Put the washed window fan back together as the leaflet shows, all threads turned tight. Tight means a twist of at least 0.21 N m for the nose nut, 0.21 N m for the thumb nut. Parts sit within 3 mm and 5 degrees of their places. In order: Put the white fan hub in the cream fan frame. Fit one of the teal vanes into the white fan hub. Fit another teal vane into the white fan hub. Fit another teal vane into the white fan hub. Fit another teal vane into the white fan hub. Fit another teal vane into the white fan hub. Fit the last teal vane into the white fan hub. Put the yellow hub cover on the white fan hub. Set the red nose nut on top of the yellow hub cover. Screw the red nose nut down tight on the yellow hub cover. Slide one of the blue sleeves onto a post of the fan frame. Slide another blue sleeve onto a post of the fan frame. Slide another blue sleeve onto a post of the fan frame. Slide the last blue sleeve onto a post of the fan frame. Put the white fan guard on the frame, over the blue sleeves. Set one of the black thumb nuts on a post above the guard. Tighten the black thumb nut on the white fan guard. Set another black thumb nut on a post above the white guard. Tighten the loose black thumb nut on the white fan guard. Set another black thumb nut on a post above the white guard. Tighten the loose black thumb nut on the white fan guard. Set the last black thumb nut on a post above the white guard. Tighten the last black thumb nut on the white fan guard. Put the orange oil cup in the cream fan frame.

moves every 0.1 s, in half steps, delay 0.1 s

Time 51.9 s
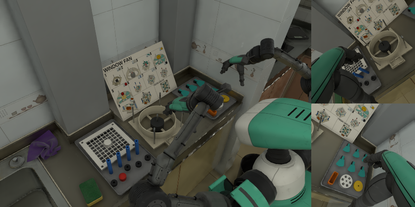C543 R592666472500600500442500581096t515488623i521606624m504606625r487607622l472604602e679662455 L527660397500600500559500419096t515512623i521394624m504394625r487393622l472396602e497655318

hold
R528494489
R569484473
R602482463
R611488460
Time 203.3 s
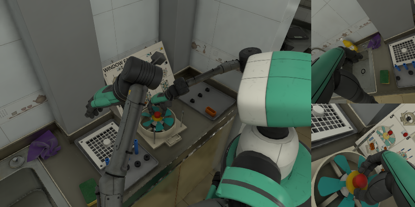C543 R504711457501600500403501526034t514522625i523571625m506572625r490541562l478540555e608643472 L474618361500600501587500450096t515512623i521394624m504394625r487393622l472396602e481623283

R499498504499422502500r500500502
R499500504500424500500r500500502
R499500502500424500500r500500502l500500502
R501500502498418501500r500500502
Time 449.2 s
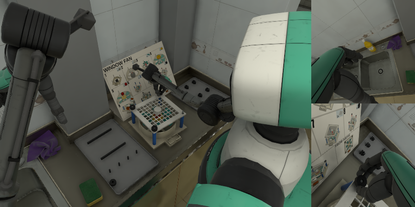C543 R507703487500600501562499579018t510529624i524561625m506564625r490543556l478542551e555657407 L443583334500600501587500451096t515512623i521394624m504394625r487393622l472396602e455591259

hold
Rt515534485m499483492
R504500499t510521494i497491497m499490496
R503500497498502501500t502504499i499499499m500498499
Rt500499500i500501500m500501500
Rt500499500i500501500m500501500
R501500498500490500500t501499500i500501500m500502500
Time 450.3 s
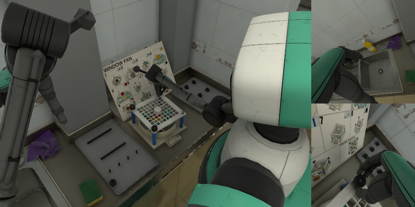C543 R508703486501600500537500593030t511523624i525568626m506570626r490542557l478541552e566661407 L443583334500600501587500451096t515512623i521394624m504394625r487393622l472396602e455591259

R500498500500466500500i499501500l500499503
Rt502501500
Ri500499500r500500502l500500502
Rt501505500i500495500m500495500r500500503l501499504
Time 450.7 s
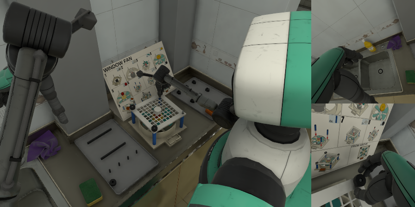C543 R508703486500600500516500599032t514523624i524571626m506570626r490541563l478540556e570662407 L444582334500600501587500451096t515512623i521394624m504394625r487393622l472396602e455591259

Ri500494500m500494500
Rt500505500i500494500m500494500
Rt500504500i500494500m500494500
Rt501509498i499495499m500495498r500500499l500501499
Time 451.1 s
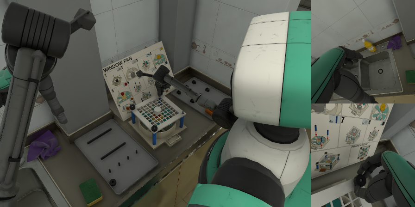C543 R508703486500600500517500599023t515527625i524566626m506566626r490541566l479539560e570662407 L443583334500600501587500451096t515512623i521394624m504394625r487393622l472396602e455591259

Rt502521493i498490496m500490495r500500497l500501498
Rt503532487i497485494m499485492l501500497
Rr500500497l501500497
R500498500500504500500t504531487i498483494m499484493r500500497
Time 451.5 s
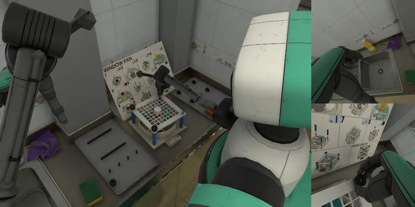C543 R508703486500600500517500599019t514530624i524565625m505564625r490541563l479539557e570662407 L443583334500600501587500451096t515512623i521394624m504394625r487393622l472396602e455591259

R500498500501520502500t504525491i498485496m500487495r500500497l501500498
R500498500500532500500t503521493i498487496m501489496r500500497l500500498
R500500500500534500500r500500497l500500498
R500500500500534500500t504522492l500500498
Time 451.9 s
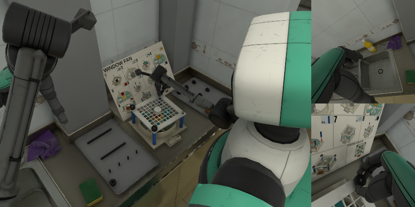C543 R508703486500600500535500594019t514529624i524563625m506564626r490540560l479539554e565661407 L443583334500600501587500451096t515512623i521394624m504394625r487393622l472396602e455591259

R500500500500534500500t505524491m499488495r500501497l500501498
R502500499500534500500t507527490i497487496m499486494
R502500499500534500500t509530488i497486495m499484493l500501499
R502500499500528500500t510531487i497485494m499483492r499501499l500501499
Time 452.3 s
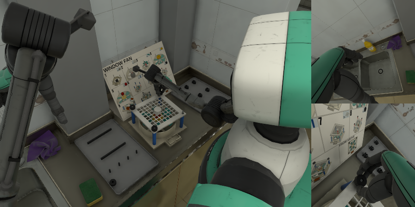C543 R507703486500600501554499584018t510530624i524563625m507565626r490541557l479540552e559659407 L443583334500600501587500451096t515512623i521394624m504394625r487393622l472396602e455591259

R503500497498516499500t512531487
R503500497i497486495r499501499l500501499
R503500497500502500500
Rt514531487r500501499
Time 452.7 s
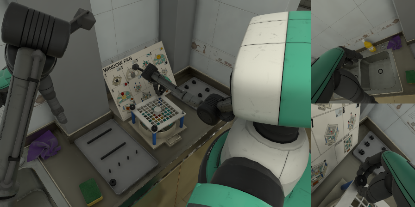C543 R507703486500600501562499579017t509531623i525562625m506565626r490542556l478542551e555657407 L443583334500600501587500451096t515512623i521394624m504394625r487393622l472396602e455591259

hold
Rt510519494i498491497m499489496
R504500499t501503499i499498499m500498499
R506500498498502501500t500499500i500501500m500501500r500499500
R506500498498504501500t500499500i500502500m500501500
R503500497500490500500t500499500i500502500m500502500
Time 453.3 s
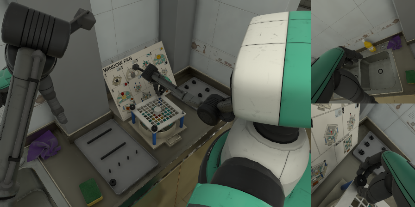C543 R507703486500600501562500579020t509529623i525563625m507566626r490543556l478542551e556657407 L443583334500600501587500451096t515512623i521394624m504394625r487393622l472396602e455591259

R502500499500458500500t500498500i499502500m500503500
R502498499499432498500t502495500i499504500m500504500r500499502l500499502
R502496499502420499500t504496501i499505500r500499506l501498505e584522502
R499498498502430501500t505497501i499503500r500499505l500499504
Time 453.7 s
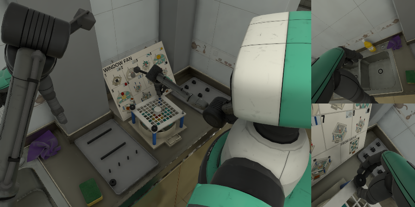C543 R508703486500600500540500592026t509526624i525567625m506569626r490541556l478541551e563661406 L443583334500600501587500451096t515512623i521394624m504394625r487393622l472396602e455591259

R500498500501462502500l500499502
R498498501500488500500t502500500r500500502l500500502
Rr500500502
Rt501506500i500496500m500494499r500500505l501499504
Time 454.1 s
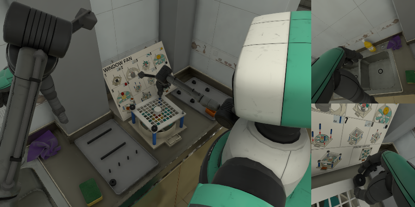C543 R508703486500600501508499600031t514523624i524570625m506570626r490540562l478540556e573662407 L444582334500600501587500451096t515512623i521394624m504394625r487393622l472396602e455591259

Rt501505500i500495500
R502500499t501505500i500495500m500494500
Rt500504500i500495500m499500500
Rt501509498i499496499m500496498r500500499
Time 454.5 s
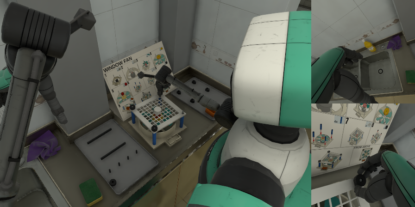C543 R508703486500600501508499600023t515528625i524566626m506566626r490540566l479539559e573662407 L443583334500600501587500451096t515512623i521394624m504394625r487393622l472396602e455591259

Rt502521493i498491497m500490496r500500497l500501498
Rt503531487i497485494m500485493l501500497
Rr500500497l501501497
R500500500500504500500t504530487i498483494m499484493r500500497l501501497
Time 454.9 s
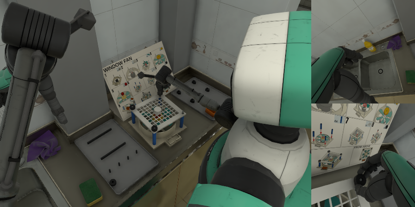C543 R508703486500600501508499600019t514531624i524565625m507565625r490540563l479539557e573662407 L443583334500600501587500451096t515512623i521394624m504394625r487393622l472396602e455591259

R500500500500516500500r500500497
R500500500498526501500r500500497l500500498
R501500502498530501500i497484495r500500497l500500498
R502500499500530500500
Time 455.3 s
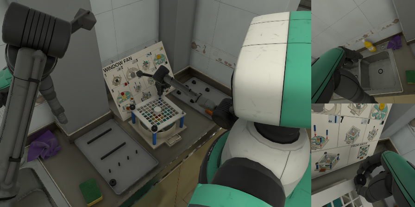C543 R508703486500600500521500598019t513531624i525564625m507565625r490540560l479540554e570662407 L443583334500600501587500451096t515512623i521394624m504394625r487393622l472396602e455591259

R502500499500532500500t508530487r500501497l500501498
R500500500500534500500
R502500499500534500500
R502500501500534500500
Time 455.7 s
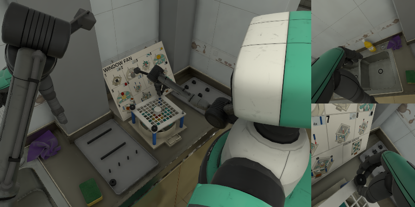C543 R508703486500600501546499589017t509532623i526564625m507565625r490541557l478541552e561660406 L443583334500600501587500451096t515512623i521394624m504394625r487393622l472396602e455591259

R502500501500534500500t513529488r499501499l500501499
R502500499500528500500
R502500499498516499500t515530488r500502499
hold
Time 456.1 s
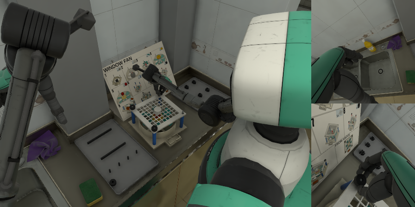C543 R507703486500600501561500579017t509531623i526563625m507565625r490542556l478542551e556658407 L443583334500600501587500451096t515512623i521394624m504394625r487393622l472396602e455591259

R502500499500502500500t516530487i495485495m498483493
hold
R504500499
hold
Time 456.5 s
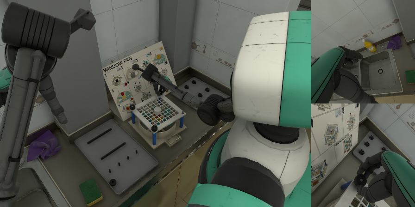C543 R507703486500600501562499579018t511531624i524564625m505565625r490543556l478542551e556657407 L443583334500600501587500451096t515512623i521394624m504394625r487393622l472396602e455591259

Rt509519494i498490497m500490496
Rt501504499i500498499m500498499
Rt499499500i500501500m500501500
Rt500499500i500502500m500502500
Rt500499500i499502500m500502500
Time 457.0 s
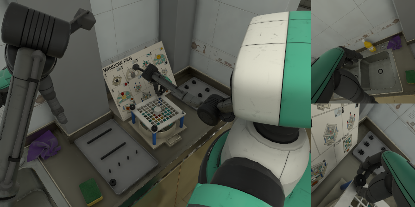C543 R508703486500600501562499578022t511528624i525566625m506566625r490543556l478542551e556657407 L443583334500600501587500451096t515512623i521394624m504394625r487393622l472396602e455591259

Rt500499500i500502500m500503500
Rt501494500i499505500m500505500r500498502l500499502
Rt503493500m500503500r500499504l500499503
Rt503496500i499503500r500498507l501498506
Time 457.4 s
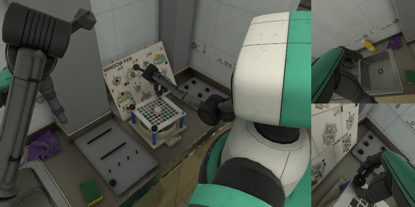C543 R508703486500600501562499578029t511525624i524569625m506570625r490542557l478541552e556658407 L443583334500600501587500451096t515512623i521394624m504394625r487393622l472396602e455591259

Rm501500500l500499504
Rt501501500r500500504l500500503
Rt501501500r500500502l500500502
Rr500500502
hold
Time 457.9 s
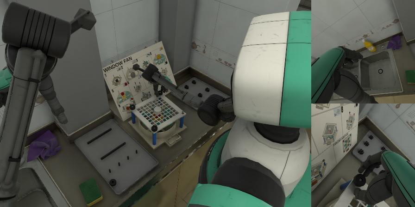C543 R508703486500600501562500578033t515523624i524571625m507570625r490541565l478540558e556658407 L443583334500600501587500451096t515512623i521394624m504394625r487393622l472396602e455591259

Rr500500502l501500501
R500490500r500499501
R500468500
R493456485500496500500t500496500i500503500m500504500l500499501
R478470448500484500500
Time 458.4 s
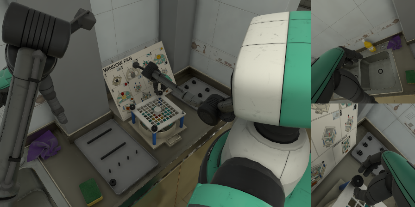C543 R507697485500600501561500579034t515522624i524572625m507571625r490540566l479540559e556658407 L443583334500600501587500451096t515512623i521394624m504394625r487393622l472396602e455591259

R462490415500474500500
R455500401500470500500e523534458
R455502399499470498500e522528462
R455504401498470499500e524520476
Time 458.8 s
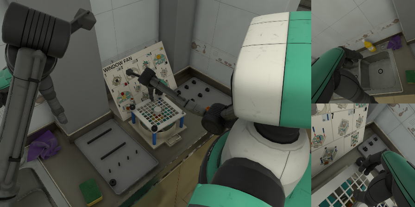C543 R499696466500600501544499590040t514519624i524574625m507574625r490540566l479539560e560664399 L443583334500600501587500451096t515512623i521394624m504394625r487393622l472396602e455591259

R456506403498468501500e523514480
R456508403498468501500e518514478
R455510401498470501500e515508487
R455516399498470501500e512506490
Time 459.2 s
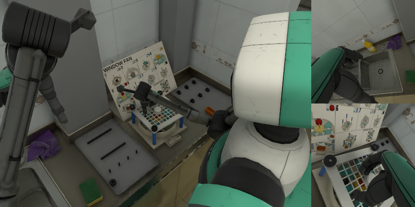C543 R489698445500600501522499597040t514519624i524574625m507574625r490540566l479539560e564667395 L444583334500600501587500451096t515512623i521394624m504394625r487393622l472396602e455591259

R455518401500470500500e505508482
R456520403500470500500
R457518406498468501500e497506482
R457520406498468501500e495500497
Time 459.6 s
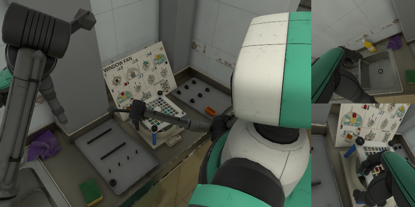C543 R480702424500600501500499600040t514519624i524574625m507574625r490540566l479539560e564669391 L443583334500600501587500451096t515512623i521394624m504394625r487393622l472396602e455591259

R457524406498470501500e492500494
R457528406500470500500e486502481
R457530406498470501500
R457530406498470501500
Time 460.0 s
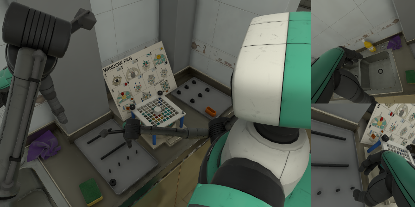C543 R470708404500600501477499597040t514519624i524574625m507574625r490540566l479539560e562669387 L443582334500600501587500451096t515512623i521394624m504394625r487393622l472396602e455591259

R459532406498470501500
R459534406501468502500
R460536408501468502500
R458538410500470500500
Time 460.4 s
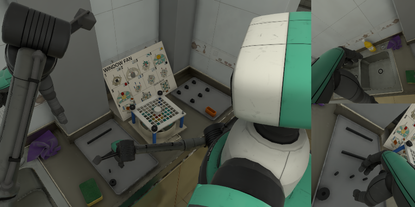C543 R463714387500600501458499591040t514519624i524574625m507574625r490540566l479539560e558669382 L443583334500600501587500451096t515512623i521394624m504394625r487393622l472396602e455591259

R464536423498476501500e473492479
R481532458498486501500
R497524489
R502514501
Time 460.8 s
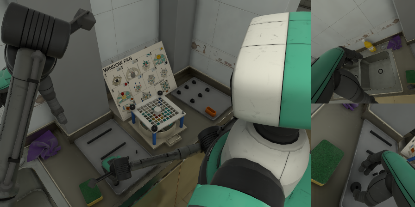C543 R457722374501600501446500584040t514519624i524574625m507574625r490540566l479539560e553668377 L443583334500600501587500451096t515512623i521394624m504394625r487393622l472396602e455591259

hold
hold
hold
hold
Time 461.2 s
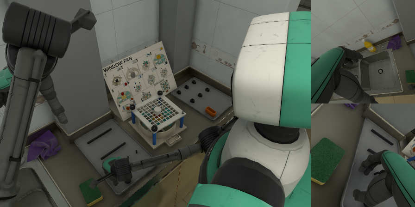C543 R457723374500600500446500584040t514519624i524574625m507574625r490540566l479539560e553668377 L444582334500600501587500451096t515512623i521394624m504394625r487393622l472396602e455591259

R505494503500484500500
R511490503501466502500
R513490502501460502500
R515492502500460500500
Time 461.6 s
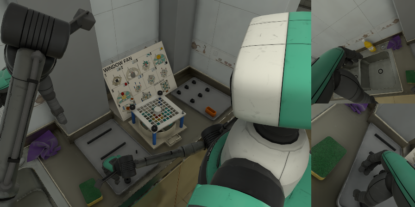C543 R458722375500600501433499575040t514519624i524574625m507574625r490540566l479539560e556668380 L443583334500600501587500451096t515512623i521394624m504394625r487393622l472396602e455591259

R514492504500460500500
R514492504500460500500
R513492502500460500500
R515492502500460500500
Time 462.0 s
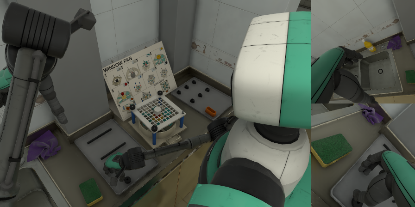C543 R461720375500600501414500552040t514519624i524574625m507574625r490540566l479539560e563669389 L443583334500600501587500451096t515512623i521394624m504394625r487393622l472396602e455591259

R515494502498460501500
R514494504498460501500
R514494504501460502500e515480550
R516496504501460502500
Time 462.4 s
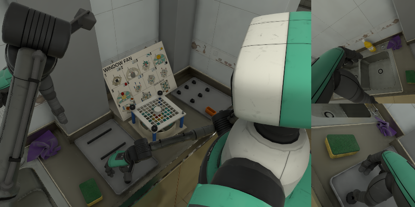C543 R464719376500600500403500524040t514519624i524574625m507574625r490540566l479539560e568667398 L444582334500600501587500451096t515512623i521394624m504394625r487393622l472396602e455591259

R516498504500460500500
R515498502500460500500
R515498502498460501500
R515498502498460501500
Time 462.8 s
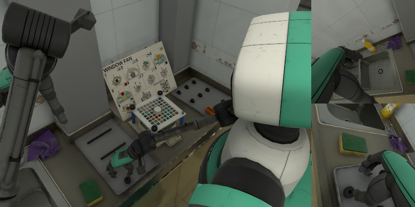C543 R468719376499600501400499491040t514519624i524574625m507574625r490540566l479539560e571660410 L443583334500600501587500451096t515512623i521394624m504394625r487393622l472396602e455591259

R516498504500460500500
R516500504500460500500
R514502504500462500500
R513504502500464500500
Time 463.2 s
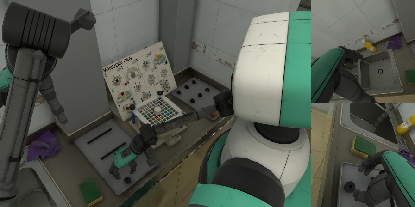C543 R471719377499600501407500463040t514519624i524574625m507574625r490540566l479539560e571655417 L443583334500600501587500451096t515512623i521394624m504394625r487393622l472396602e455591259

R509514502499476498500
R504520501
R500514500
hold
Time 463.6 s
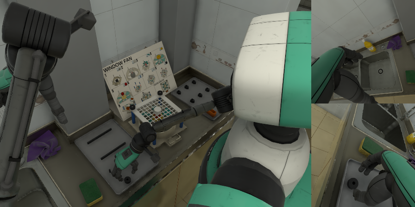C543 R472722378500600500412500453040t514519624i524574625m507574625r490540566l479539560e570654418 L443583334500600501587500451096t515512623i521394624m504394625r487393622l472396602e455591259

hold
hold
R500526500
R498550501
R500550500
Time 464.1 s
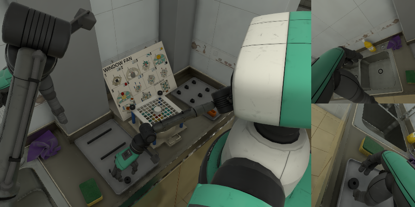C543 R472726378500600500412500453040t514519624i524574625m507574625r490540566l479539560e569655416 L444582334500600501587500451096t515512623i521394624m504394625r487393622l472396602e455591259

R500532500
R501516502
hold
hold
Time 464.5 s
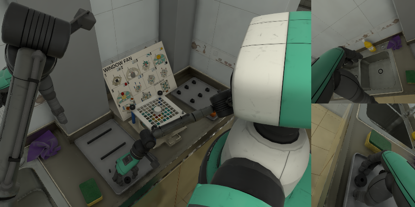C543 R472732378500600500412500453040t515519624i524574625m507574625r490540566l479539560e568656415 L443582334500600501587500451096t515512623i521394624m504394625r487393622l472396602e455591259

Rt500503500i500497500m500498500
Rt500505500i500495500m500495500
Ri500495500
Rt500504500i500495500m500495500
Rt500504500i500495500m500495500
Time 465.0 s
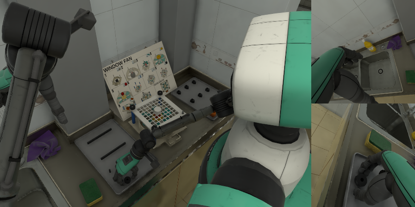C543 R472732378500600500412500453031t515523624i524569625m507570625r490540566l479539560e568656415 L443583334500600501587500451096t515512623i521394624m504394625r487393622l472396602e455591259

Ri500495500
Rt500504500i500495500m500495500
Rt500504500i500495500m500495500
Rt500499500i500499500m500495500
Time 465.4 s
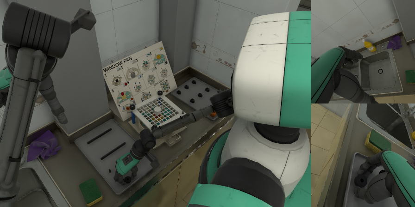C543 R472732378500600500412500453023t515526624i524564626m507564625r490540566l479539560e568656415 L443583334500600501587500451096t515512623i521394624m504394625r487393622l472396602e455591259

Rt500502500i500498500m499500500
Rt501507499i499496499m500499499r500500499l500500499
Rt501512497i499494498m500497498r500500497l501500497
Rt501513497m500495498
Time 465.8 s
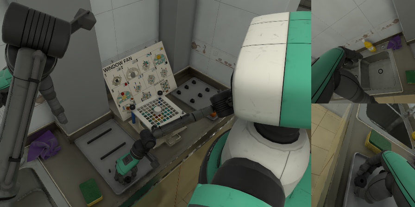C543 R472732378500600500412500453021t515526624i524563626m506563625r490540565l479539558e568656415 L443583334500600501587500451096t515512623i521394624m504394625r487393622l472396602e455591259

Rt501513497i499493498m500494498r500500497l501501497
Rr500500497l501500497
Rl500500498
Rr500500497l500500498
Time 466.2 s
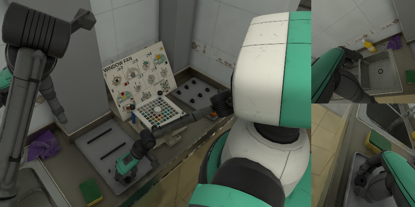C543 R472732378500600500412500453020t515527624i524562626m507563625r491540561l479539555e568656415 L443583334500600501587500451096t515512623i521394624m504394625r487393622l472396602e455591259

R500498500
R500486500r500501497l500501498
R503470503
R523456527501492502500
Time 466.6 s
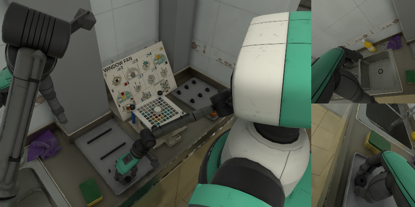C543 R472729378500600500412500453020t515527624i524562626m507563625r491540558l479540553e569655416 L443583334500600501587500451096t515512623i521394624m504394625r487393622l472396602e455591259

R542450550500484500500r499501499l500501499
R549450560500482500500
R549452560500480500500
R555450565500480500500r500501499l500501499
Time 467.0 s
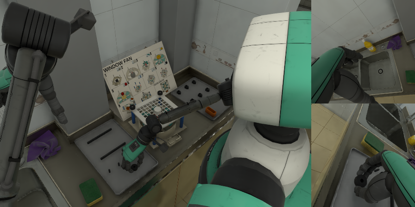C543 R482718389499600501418500443020t515527624i524562626m507563625r490541557l478541552e578646426 L444582334500600501587500451096t515512623i521394624m504394625r487393622l472396602e455591259

R559446570499480498500
R559446572499480498500
R556448569500480500500
R556450567500482500500
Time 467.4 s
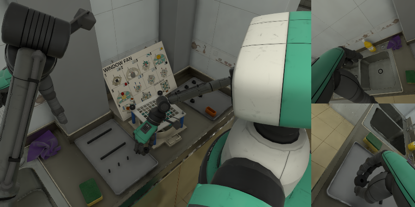C543 R494707404499600500427500432020t515527624i524562626m507563625r490542556l478542551e589634434 L443583334500600501587500451096t515512623i521394624m504394625r487393622l472396602e455591259

R556452567499482498500
R556456569499480498500
R556464569499480498500
R559476572499480498500
